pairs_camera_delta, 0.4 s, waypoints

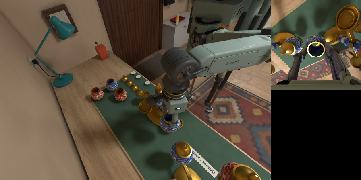R 136 104 479, 13 66 74, -12 -73 67, 52. Base. Camera 664, -14 -65 -75

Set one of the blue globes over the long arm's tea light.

position x=+43 y=-20 z=+28 rotation rx=+0.5 ry=+0.0 rz=-0.7 grip=-5 | base forward=+0 left=+0 turn_left=+0.0
